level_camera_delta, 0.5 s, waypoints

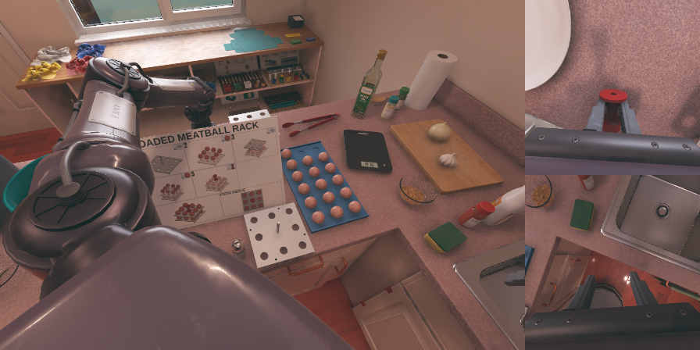R 483 458 89, 20 96 19, 69 0 -72, 53. L -215 663 629, -5 100 6, 80 1 59, 21. Base. Head 43 52. Camera 693, 0 79 62, 100 0 0

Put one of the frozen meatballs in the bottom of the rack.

R456583432499503502500 L518397517509501498488 B500500500 E499500
